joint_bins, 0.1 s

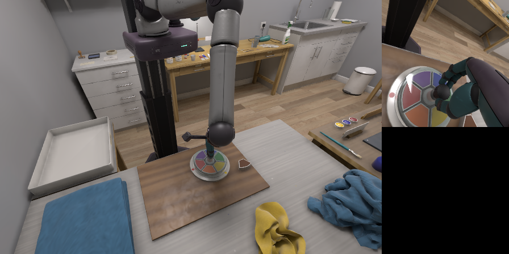R joints -16 89 -29 68 -126 -73 -2, 467 27 100, 0 1 -100, -86 52 0, 25, tips 15 27 124, 24 67 125, 6 67 125, -10 43 56, -22 42 51. Torso joints 951. Base. Camera 849 -267 638, -68 36 -64, 50 87 -3

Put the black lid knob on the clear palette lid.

128 128 128 128 128 128 128 27 128 128 128 128 128 128 128 128 128 128 128 128 128 128 128 128 128 128 128
